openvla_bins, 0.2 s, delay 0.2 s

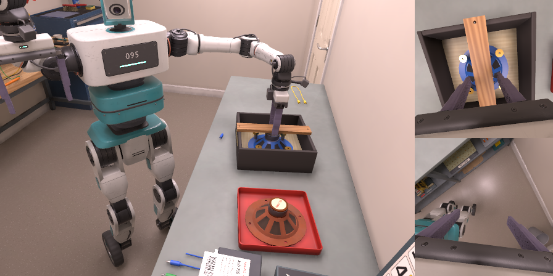R -444 -98 776, -2 83 55, -82 31 -49, 128. L 266 -46 1160, -1 83 55, -6 55 -83, 70. Base. Camera 717, 2 -83 -55

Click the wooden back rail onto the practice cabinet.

128 128 128 128 128 128 255 124 104 115 128 128 128 140 128 128 128
